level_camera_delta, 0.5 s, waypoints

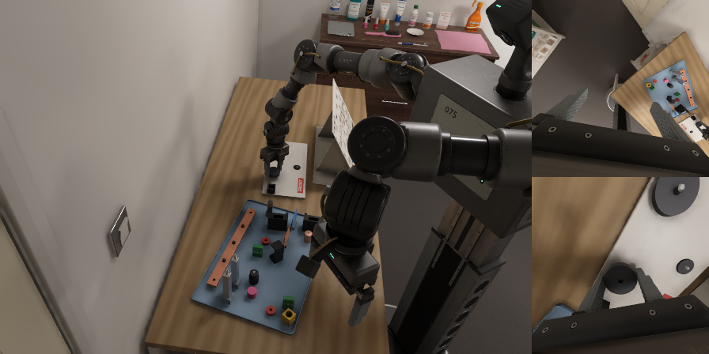R 83 1128 1333, 0 100 0, 80 0 61, 53. L 144 614 419, 0 100 0, -46 0 89, 110. Base. Camera 1952, 3 66 75, 100 -5 0

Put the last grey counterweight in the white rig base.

R500512500500500500489 L500500500
